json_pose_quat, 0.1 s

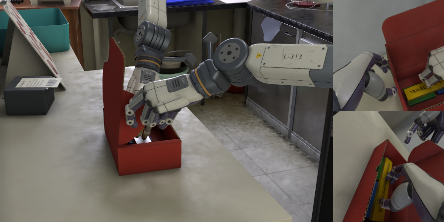R 515 28 824, 27 -1 -96, 19 98 4, 47, tips 15 16 124, 24 78 125, 6 78 125, -10 40 66, -22 39 59. L 528 170 904, 26 -39 -89, -96 -2 -27, 47, tips 14 -17 124, 22 -79 125, 6 -78 125, -10 -40 66, -21 -39 59. Base. Camera 733 1047 1311, -24 -89 -39, -96 27 0
{"right": {"position": [0.515, 0.028, 0.824], "rotation": [0.135, 0.097, 0.986, 0.007], "gripper": 0.047, "thumb": [0.015, 0.016, 0.124], "index": [0.024, 0.078, 0.125], "middle": [0.006, 0.078, 0.125], "ring": [-0.010, 0.040, 0.066], "little": [-0.022, 0.039, 0.059]}, "left": {"position": [0.528, 0.170, 0.904], "rotation": [0.043, 0.673, -0.700, 0.235], "gripper": 0.047, "thumb": [0.014, -0.017, 0.124], "index": [0.022, -0.079, 0.125], "middle": [0.006, -0.078, 0.125], "ring": [-0.010, -0.040, 0.066], "little": [-0.021, -0.039, 0.059]}, "base": [0.000, 0.000, 0.000]}

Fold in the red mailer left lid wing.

{"right": {"position": [0.515, 0.027, 0.815], "rotation": [0.132, 0.100, 0.986, 0.013], "gripper": 0.045, "thumb": [0.021, 0.017, 0.125], "index": [0.024, 0.077, 0.125], "middle": [0.006, 0.077, 0.125], "little": [-0.021, 0.039, 0.059]}, "left": {"position": [0.534, 0.143, 0.900], "rotation": [-0.036, 0.667, -0.671, 0.321], "gripper": 0.045, "thumb": [0.015, -0.017, 0.124], "index": [0.024, -0.075, 0.125], "ring": [-0.010, -0.041, 0.066]}}
